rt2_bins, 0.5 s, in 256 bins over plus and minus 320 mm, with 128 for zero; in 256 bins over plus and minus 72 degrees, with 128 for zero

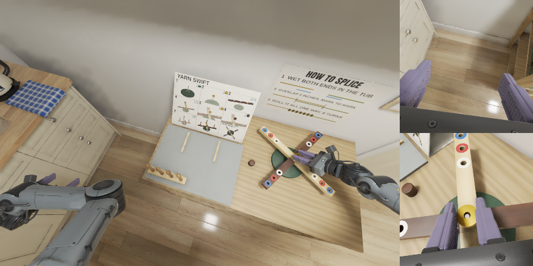R 478 -458 119, 56 51 -65, 67 -74 0, 27. L 338 598 127, 67 -1 -74, -16 -98 -13, 94. Camera 221 2 887, 43 1 -90, 3 -100 0

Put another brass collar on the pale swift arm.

0 128 128 124 128 128 128 255 128 128 128 128 128 128 0
